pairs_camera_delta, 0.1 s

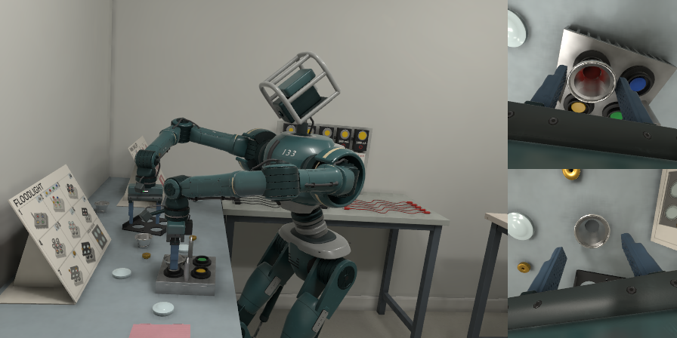R -371 172 1380, -9 98 19, -96 -4 -26, 74. L -223 252 1143, -9 97 21, -17 -22 96, 66. Base. Camera 574, 9 -98 -20

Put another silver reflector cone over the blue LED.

R: position x=-3 y=+32 z=+7 | L: position x=+0 y=+0 z=+0 | base forward=+0 left=+0 turn_left=+0.0
